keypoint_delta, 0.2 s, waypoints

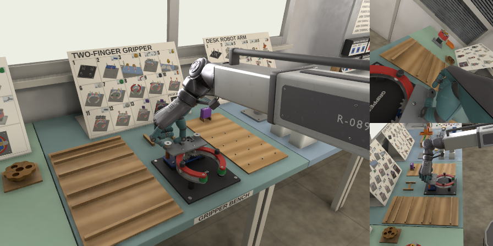R -27 445 678, 0 100 1, -90 0 -43, 11, tips 18 26 104, 18 69 105, 6 36 87, -8 32 78, -18 32 70. Base. Camera 510, 2 48 88, 100 -5 0

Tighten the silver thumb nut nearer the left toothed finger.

R498500503479500509522500485i500501500m500500500r500500499l501500501 B500500500
